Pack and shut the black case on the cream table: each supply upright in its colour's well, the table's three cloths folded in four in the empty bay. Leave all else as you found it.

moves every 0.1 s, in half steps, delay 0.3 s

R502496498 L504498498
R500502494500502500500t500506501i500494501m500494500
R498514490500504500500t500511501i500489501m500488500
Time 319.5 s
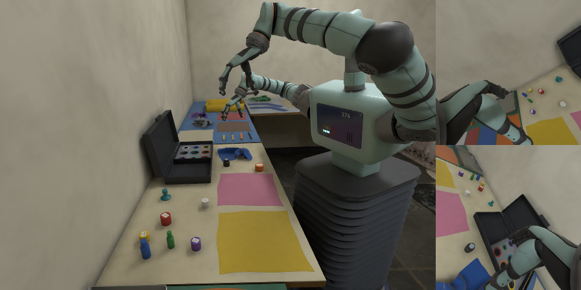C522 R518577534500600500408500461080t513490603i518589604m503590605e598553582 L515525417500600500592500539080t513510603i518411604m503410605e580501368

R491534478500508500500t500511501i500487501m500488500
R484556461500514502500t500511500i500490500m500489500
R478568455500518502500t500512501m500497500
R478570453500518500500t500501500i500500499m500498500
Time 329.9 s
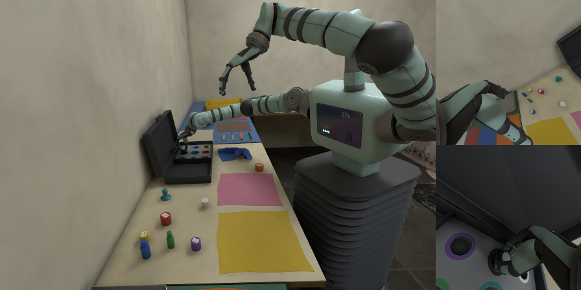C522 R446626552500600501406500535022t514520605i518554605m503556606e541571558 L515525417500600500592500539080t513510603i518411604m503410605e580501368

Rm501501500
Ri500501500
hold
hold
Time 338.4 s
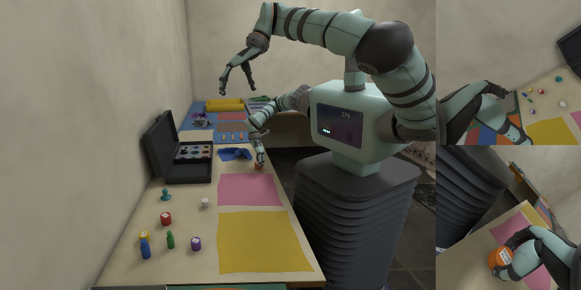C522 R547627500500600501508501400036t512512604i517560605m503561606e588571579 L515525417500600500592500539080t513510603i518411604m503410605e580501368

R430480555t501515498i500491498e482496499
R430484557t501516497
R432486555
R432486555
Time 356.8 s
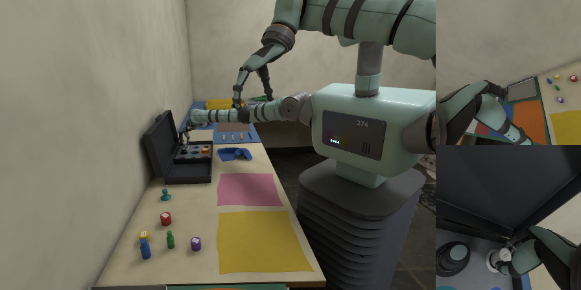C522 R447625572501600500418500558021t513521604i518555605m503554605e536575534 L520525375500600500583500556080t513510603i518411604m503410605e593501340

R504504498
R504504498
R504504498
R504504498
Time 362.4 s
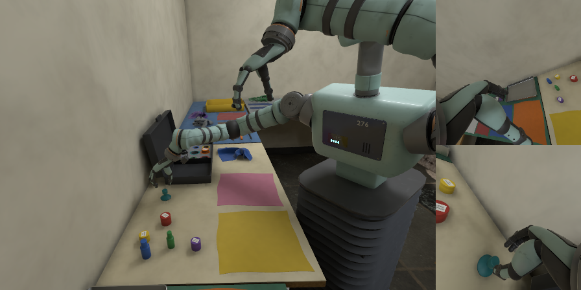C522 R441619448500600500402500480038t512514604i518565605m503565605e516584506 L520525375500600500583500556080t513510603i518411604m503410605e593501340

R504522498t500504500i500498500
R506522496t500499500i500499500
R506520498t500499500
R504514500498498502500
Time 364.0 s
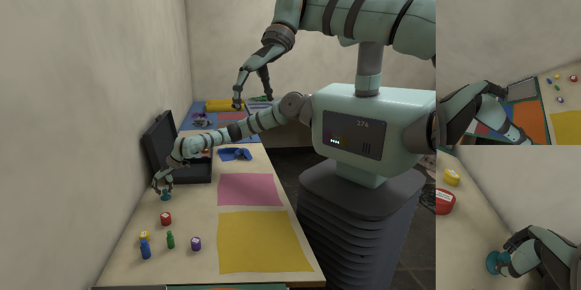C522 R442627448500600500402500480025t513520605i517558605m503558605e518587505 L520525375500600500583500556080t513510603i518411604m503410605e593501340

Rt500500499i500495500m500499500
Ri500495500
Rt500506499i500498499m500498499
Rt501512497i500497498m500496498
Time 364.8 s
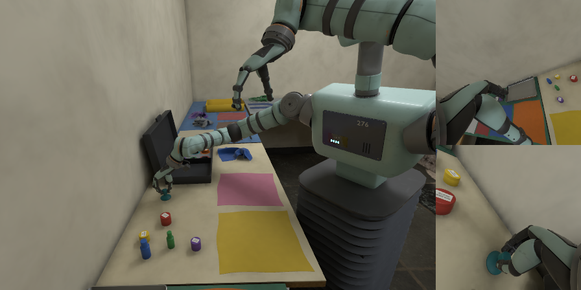C522 R442627448500600500402500480015t513524604i518551605m503553605e518587505 L520525375500600500583500556080t513510603i518411604m503410605e593501340

Ri499495498m500495498
hold
R504494500
R504482500
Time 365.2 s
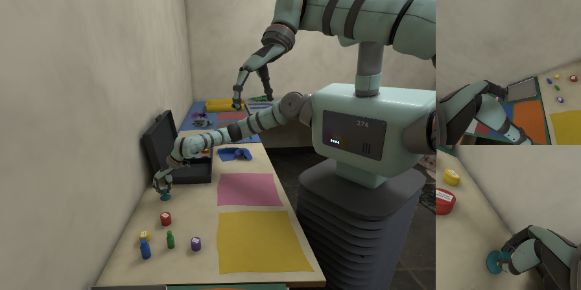C522 R442627448500600500402500480014t513525605i518551605m504553606e518587505 L520525375500600500583500556080t513510603i518411604m503410605e593501340

R504464502
R506432508500502500500
R511412518500504500500
R524432547500512500500t500510497
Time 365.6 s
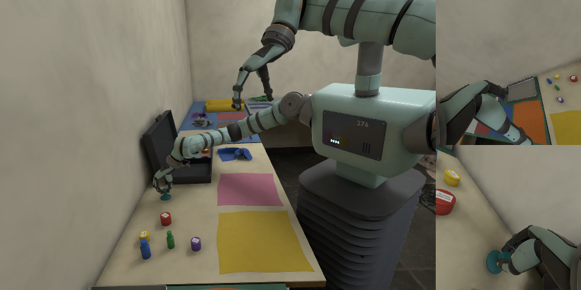C522 R442626448500600500402500480014t513525605i517551605m503553605e518587506 L520525375500600500583500556080t513510603i518411604m503410605e593501340

R539466576500520500500t500512496i500494498m500495498
R546486590500524500500t500513496i500493498m500494498
R544494594500526498500t501513496
R534496595500526498500i500492497e544480558
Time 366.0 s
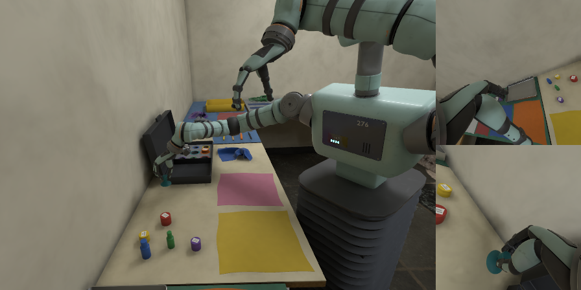C522 R444612453500600500401500484014t513525605i517551605m503553605e518580512 L520525375500600500583500556080t513510603i518411604m503410605e593501340

R524498599502528498500
R518498603502528500500
R516498603502528500500
R514498605502528500500
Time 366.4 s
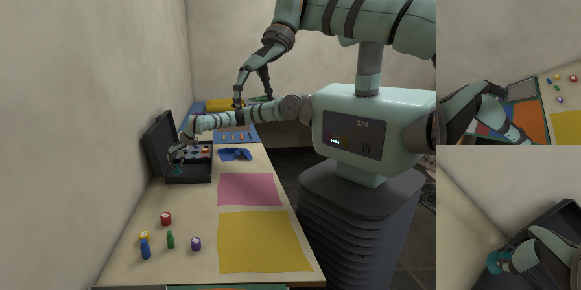C522 R453611474500600499400500503013t513526604i518550605m503553606e528574528 L520524375500600500583500556080t513510603i518411604m503410605e593501340

R514498605500526500500
R514498605500528500500
R514498605502528500500
R514498605502528500500
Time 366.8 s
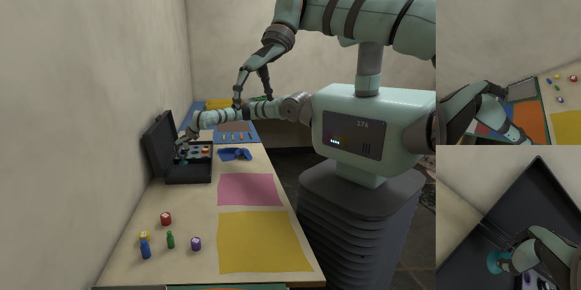C522 R456611496500600500403500523013t513526604i518549605m503553606e538570537 L520525375500600500583500556080t513510603i518411604m503410605e593501340

R514498605502528500500t500513496i499494498m501493497
R514498605502528500500
R516498605500528500500
R516500605500528500500
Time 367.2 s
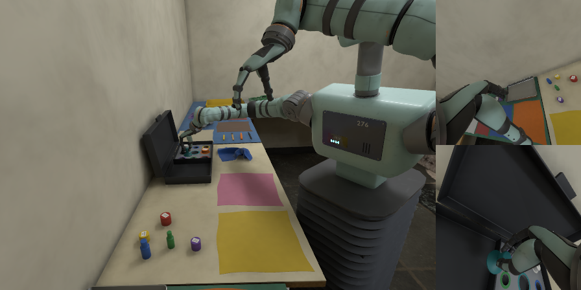C522 R458611518500600499409500542013t513526604i518549605m503553606e547570543 L520525375500600500583500556080t513510603i518411604m503410605e593501340

R514506599502526500500
R511530575502518500500
R508548544502510500500
R505544520502506500500
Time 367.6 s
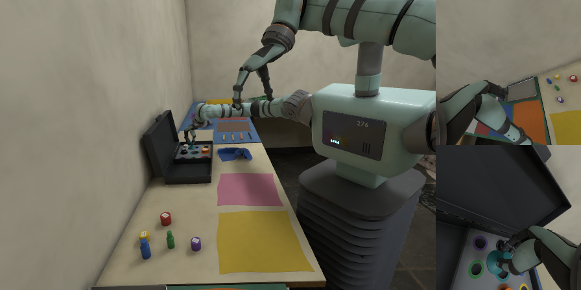C522 R461611541500600499420501560013t513526604i518550605m503553605e553571545 L520525375500600500583500556080t513510603i518411604m503410605e593501340

R504530508
R504512502
Rt500509498i499497499m501494498
hold
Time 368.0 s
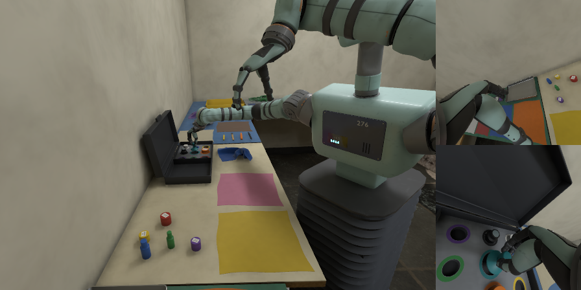C522 R462618552500600499426500567013t513526604i518550605m503553605e554574545 L520525375500600500583500556080t513510603i518411604m503410605e593501340

hold
hold
R502500498
R500502498
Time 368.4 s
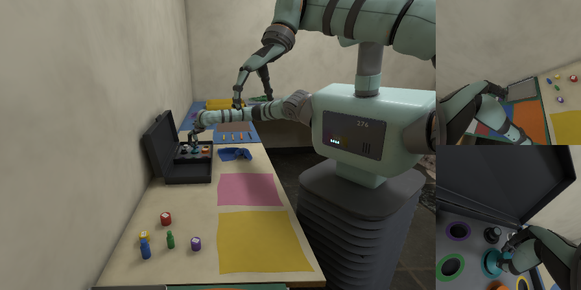C522 R462621552500600500426500567014t513525605i518550605m504553606e554575545 L520525375500600500583500556080t513510603i518411604m503410605e593501340

R500502498t501511497i500496499
R502504500
R504506500m500494497
R504506500i499495498
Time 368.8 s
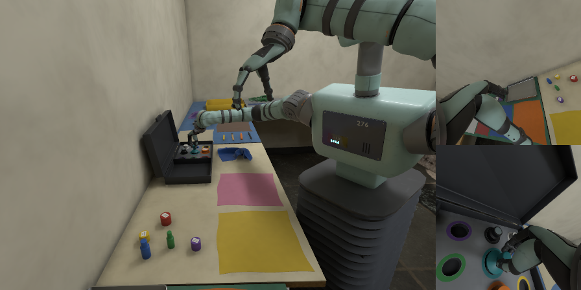C522 R462622552500600500426500567014t513525605i518550605m504553606e554576544 L520525375500600500583500556080t513510603i518411604m503410605e593501340

R502506500t500512496
R502506498
R502504498
R504504500i500494498m501493497
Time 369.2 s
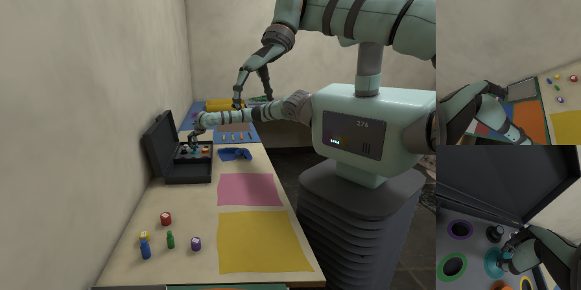C522 R462624552500600500426500567013t513525605i518550605m503553605e554577544 L520525375500600500583500556080t513510603i518411604m503410605e593501340

R504502500
hold
Rt501513496
hold
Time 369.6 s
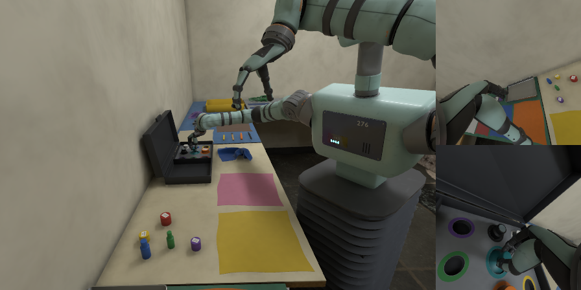C522 R462626552500600500426500568013t513526604i517550605m503553605e554578544 L520525375500600500583500556080t513510603i518411604m503410605e593501340

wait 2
Rt500508498i500496499m500496498
Rt500501500i500499500m500499500
Rt500499500i500501500m500501500
Rt500499500i500502500m500501500
Rt500498500i500502500m500502500
Rt500498500i500503500m500503500
Rt500494500i500507500m500506500
Rt500495500i500507500
Rm500503500
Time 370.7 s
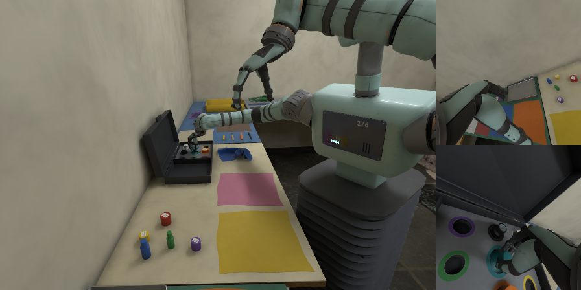C522 R462627552500600500426500567018t513523605i518552605m504555605e554578544 L520525375500600500583500556080t513510603i518411604m503410605e593501340

hold
hold
Ri500501500
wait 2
R502480498t500496500i499504500m500504500
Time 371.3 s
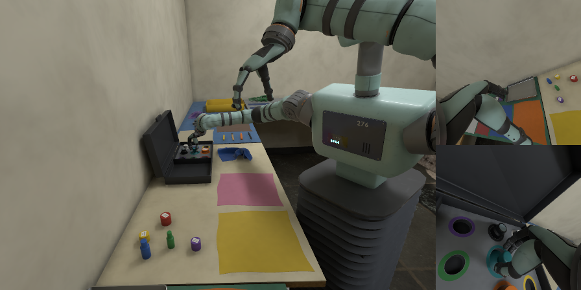C522 R462627552500600500426500567030t513518605i518560605m504560605e554578544 L520525375500600500583500556080t513510603i518411604m503410605e593501340

R502462494t500490500i499510500m500510500
R503442480500496500500t500490500i500510500m500510500
R504430458500490500500
R501450430500484500500i500503500
R496478408500480500500
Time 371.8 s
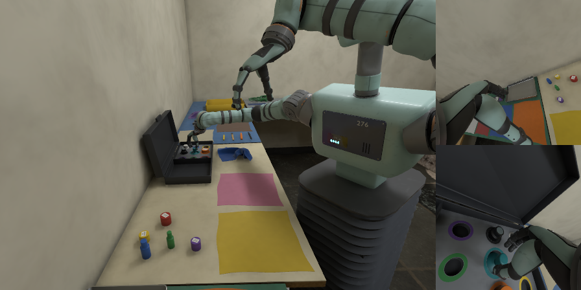C522 R462622551500600500426500567042t513512605i517567605m504567605e554576544 L520525375500600500583500556080t513510603i518411604m503410605e593501340

R492494398500478500500
R492498396500476500500
R494496396498476500500
R494496396498476500500
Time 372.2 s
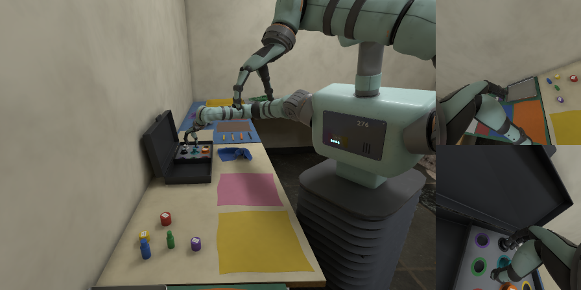C522 R461613535500600500418500557051t513508605i518571605m504571605e553572545 L520525375500600500583500556080t513510603i518411604m503410605e593501340

R494496396498476500500
R494496396498476500500
R492496396498476500500e453508468
R492496396500476500500e453514464
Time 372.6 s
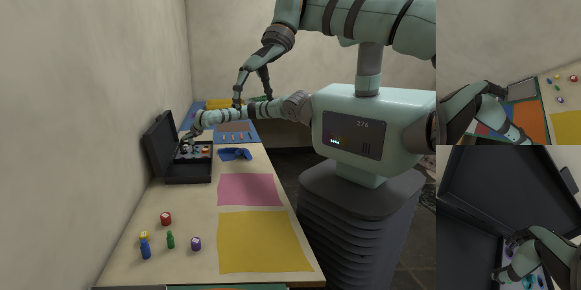C522 R459614512500600501409500542051t513507605i518571605m504571605e546572542 L520525375500600500583500556080t513510603i518411604m503410605e593501340

R494496396500476500500
R494496394498474500500
R494496394498474500500
R494496396498476500500
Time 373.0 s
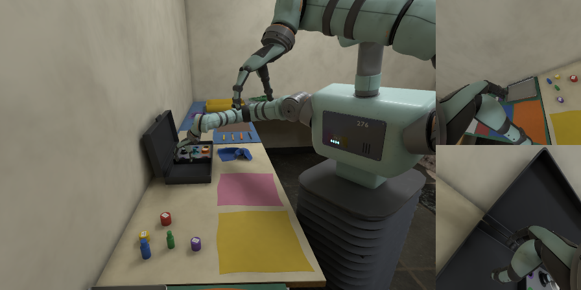C522 R457614489500600501403500525051t513507605i518571605m504571605e536573535 L520525375500600500583500556080t513510603i518411604m503410605e593501340

R492496396498476500500
R492496394498476500500
R494496394498476502500
R494496394498476502500
